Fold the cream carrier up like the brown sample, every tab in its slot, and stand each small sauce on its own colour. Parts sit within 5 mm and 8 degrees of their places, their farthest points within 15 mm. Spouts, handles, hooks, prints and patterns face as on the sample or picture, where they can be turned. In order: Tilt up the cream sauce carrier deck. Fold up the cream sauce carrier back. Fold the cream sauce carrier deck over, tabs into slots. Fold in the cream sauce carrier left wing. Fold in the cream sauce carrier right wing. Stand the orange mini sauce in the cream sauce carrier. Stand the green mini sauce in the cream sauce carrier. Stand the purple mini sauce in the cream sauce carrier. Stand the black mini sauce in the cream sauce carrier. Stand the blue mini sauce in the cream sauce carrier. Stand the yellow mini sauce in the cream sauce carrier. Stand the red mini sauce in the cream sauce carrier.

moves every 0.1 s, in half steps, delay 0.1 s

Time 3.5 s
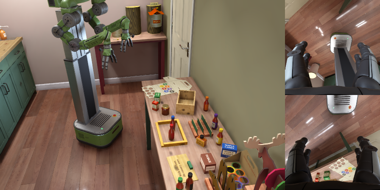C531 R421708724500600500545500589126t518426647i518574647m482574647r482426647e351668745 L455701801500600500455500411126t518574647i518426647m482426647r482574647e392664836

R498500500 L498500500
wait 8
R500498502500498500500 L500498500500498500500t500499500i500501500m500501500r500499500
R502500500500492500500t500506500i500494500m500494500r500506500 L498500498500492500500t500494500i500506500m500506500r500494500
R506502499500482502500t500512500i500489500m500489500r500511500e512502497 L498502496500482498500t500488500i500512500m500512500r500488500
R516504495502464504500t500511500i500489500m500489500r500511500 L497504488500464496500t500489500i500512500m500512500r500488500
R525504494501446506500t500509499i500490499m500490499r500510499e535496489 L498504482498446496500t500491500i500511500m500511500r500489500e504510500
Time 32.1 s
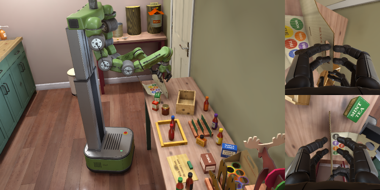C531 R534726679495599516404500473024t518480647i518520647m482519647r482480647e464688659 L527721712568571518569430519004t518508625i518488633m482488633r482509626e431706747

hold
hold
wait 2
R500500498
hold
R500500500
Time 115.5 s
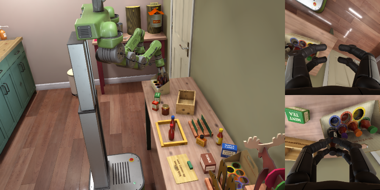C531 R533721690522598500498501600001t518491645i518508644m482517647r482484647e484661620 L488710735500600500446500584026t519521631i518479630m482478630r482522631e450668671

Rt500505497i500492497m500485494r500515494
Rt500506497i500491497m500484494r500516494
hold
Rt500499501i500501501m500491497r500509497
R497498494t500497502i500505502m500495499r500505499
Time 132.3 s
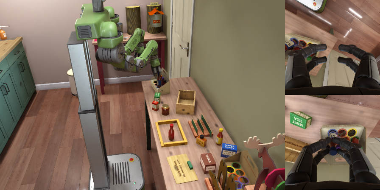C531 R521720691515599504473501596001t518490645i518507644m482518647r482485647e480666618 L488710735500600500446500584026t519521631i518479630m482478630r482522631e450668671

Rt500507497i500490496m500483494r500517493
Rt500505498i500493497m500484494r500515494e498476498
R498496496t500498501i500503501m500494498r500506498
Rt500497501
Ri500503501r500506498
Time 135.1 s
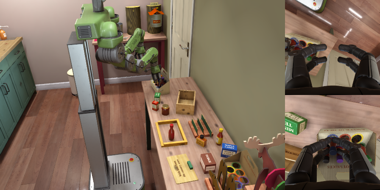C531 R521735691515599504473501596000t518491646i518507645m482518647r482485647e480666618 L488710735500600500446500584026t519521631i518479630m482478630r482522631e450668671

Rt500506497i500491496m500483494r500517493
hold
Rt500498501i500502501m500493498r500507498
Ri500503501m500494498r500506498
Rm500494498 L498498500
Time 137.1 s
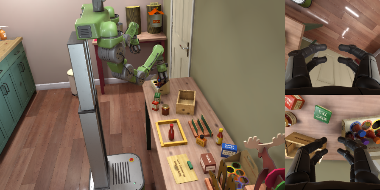C531 R534720664518598504481500598027t518479647i518521647m482521646r482478647e481679601 L475712792500600499446500584026t519521631i518479630m482478630r482522631e456654717

R559506377496512498500 L498498498
R559506377496512498500
R559506377498512496500
R559506375498512496500
R559506375498512498500
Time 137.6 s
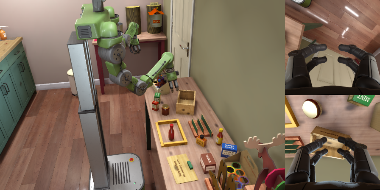C531 R552722628520598501493501600027t518479647i518521647m482521646r482478647e483687581 L475712792500600500446500584026t519521631i518479630m482478630r482522631e456654717

R559506377498512496500
R559506377498512496500
R557506377498512496500
R557504379498512496500
R557504379498512496500
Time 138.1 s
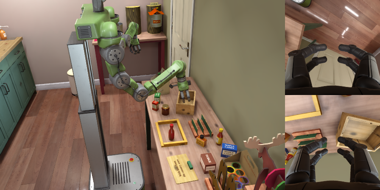C531 R567724598523597499503501600027t518479647i518521647m482521646r482478647e485689571 L475712792500600500446500584026t519521631i518479630m482478630r482522631e456654717

R557504379498512496500
R557504377498512496500
R557506379498510496500
R559504379500510496500
R559504379500512496500
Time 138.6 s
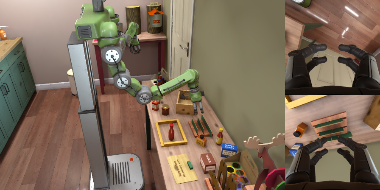C531 R583725565525597496513501599027t518479647i518521647m482521646r482478647e492688561 L475712792500600500446500584026t519521631i518479630m482478630r482522631e456654717

R557504379499512494500
R554506382499512494500
R551506400500510496500
R543508423500506496500
R530508452500504496500
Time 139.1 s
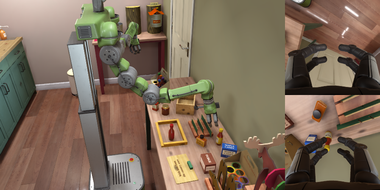C531 R599728533528596494523500597027t518479647i518521647m482521646r482478647e506680548 L475712792500600500446500584026t519521631i518479630m482478630r482522631e456654717

R518508475
R509504491
R502502498
hold
R498500498
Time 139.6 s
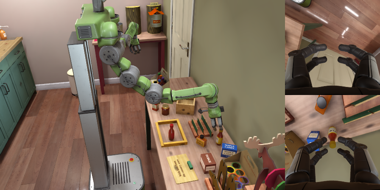C531 R602729530528596494524499597027t518479647i518521647m482521646r482478647e508678547 L475712792500600500446500584026t519521631i518479630m482478630r482522631e456654718

hold
R498500498
hold
hold
R498500500
L498498496
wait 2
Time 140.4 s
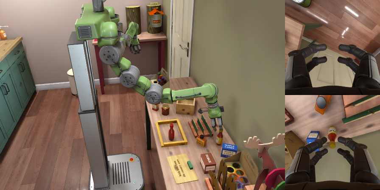C531 R602729531529596494524499597027t518479647i518521647m482521646r482478647e508678547 L475712792500600500446500584026t519521631i518479630m482478630r482522631e456654717

hold
hold
R501498494 B499502500
R505498490 B498505500
R507498487 B497507499
R507498485 B496509499
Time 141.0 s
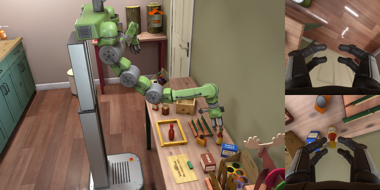C531 R602729530528596494524499597027t518479647i518521647m482521646r482478647e508677548 L474712793500600500446500584026t519521631i518479630m482478630r482522631e455654719

R510498481 B495511499
R510498479 B495512499
R512498477 B495513499
R514500475 B495514499
R516500475 B494514499
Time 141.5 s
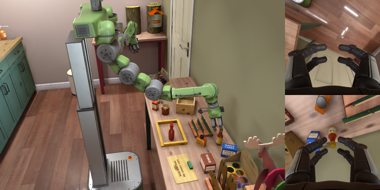C531 R602729530529596494524499597027t518479647i518521647m482521646r482478647e508674550 L471712799500600500447500585026t519521631i518479630m482478630r482522631e452654724

R514498475 B494514499
R512496477 B495513499
R510498479500498500500 B495512499
R510500481 B495510499
R508500483 L498496496 B496509499
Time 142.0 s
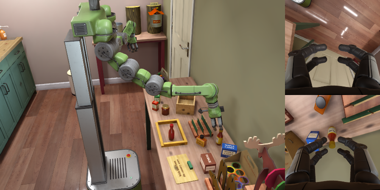C531 R602729531528596494524499597027t518479647i518521647m482521646r482478647e509668553 L468712806500600500447500585026t519521631i518479630m482478630r482522631e449654730

R505500486 B498507500
R503500490 B499504500
hold
hold
hold
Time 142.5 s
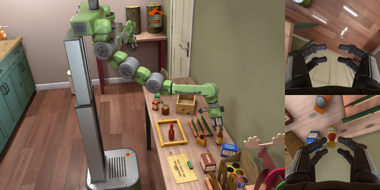C531 R602729531528596493524500597027t518479647i518521647m482521646r482478647e509665554 L467712808500600500447500585026t519521631i518479630m482478630r482522631e448654733

hold
hold
R498496500
hold
hold
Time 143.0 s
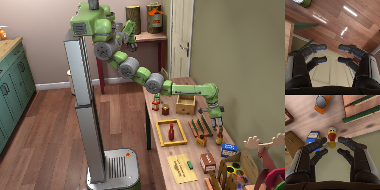C531 R602729530528596494524499597027t518479647i518521647m482521646r482478647e509665554 L467712808500600500447500585026t519521631i518479630m482478630r482522631e448654733

hold
R498526498t500502500i500498500m500498500r500502500
R498548496t500505500i500495500m500496500r500505500
R496538498t500505500m500496500
Rt500505500i500495500m500496500r500505500
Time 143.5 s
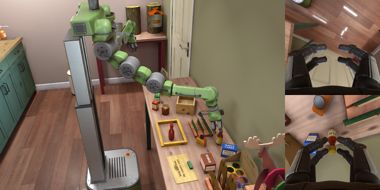C531 R602736530528596494524499597021t518482647i518519647m482519646r482481647e510664554 L467712808500600500447500585026t519521631i518479630m482478630r482522631e448654733

R498500500t500505500i500495500m500495500r500505500
Rt500505500i500495500m500501500r500501500
Rt500504500i500495500m500501500r500500499
Rt500502499i500497498m500495498r500506498
Rt500504497i500493496m500489496r500511496
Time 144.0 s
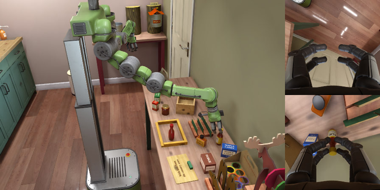C531 R602736530528596494524499597006t518489646i518511646m482518647r482483647e510664554 L467712808500600500447500585026t519521631i518479630m482478630r482522631e448654733

Rt500507496i500489494m500484494r500516494
Rt500507497i500490496m500484494r500516494
R496498498t500504498r500516494
R496494498t500497502i500504502m500495499r500505499
R496484498
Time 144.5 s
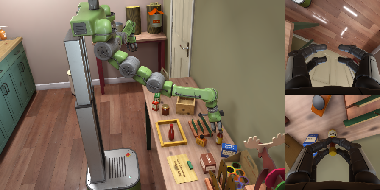C531 R602736530528596494524499597000t518493644i518505643m482517646r482484646e510664554 L467712808500600500447500585026t519521631i518479630m482478630r482522631e448654733

R498468498
R498444498500498500500t500501499i500499500m500490497r500510497
R496416504500494500500t500505497i500492496m500485494r500515494
R486396521500492500500t500506497i500491496m500484494r500516493
R474394544500492502500m500484494
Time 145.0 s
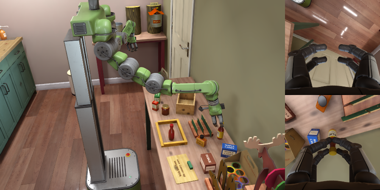C531 R602722531529596494521500598000t518493644i518506643m482517646r482484647e509665554 L467712808500600500447500585026t519521631i518479630m482478630r482522631e448654733

R459416575500490502500t500500501i500500501m500490497r500510497
R449444600502490502500t500497502i500504502m500494499r500505499
R442470617502490502500t500497501m500494498r500505498
R439486621500492502500t500500499i500500499m500491496r500509496
R437494623500492502500t500505497i500493497m500485494r500515494
